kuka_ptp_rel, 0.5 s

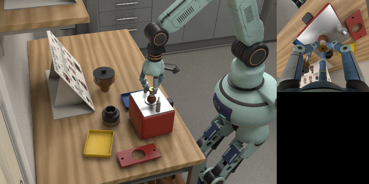R joints 2 11 109 0 51 -20, 426 -13 206, 0 -1 -100, 95 32 0, 20, tips 0 -18 147, 15 9 146, -16 9 147. Torso joints 262. Base. Camera 895 928 1002, -31 -73 -61, -92 38 2

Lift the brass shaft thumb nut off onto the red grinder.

PTP_REL {A1 -0.12, A2 0.03, A3 -0.08, A4 -0.31, A5 0.08, A6 -63.77}
GRIP(4.9)
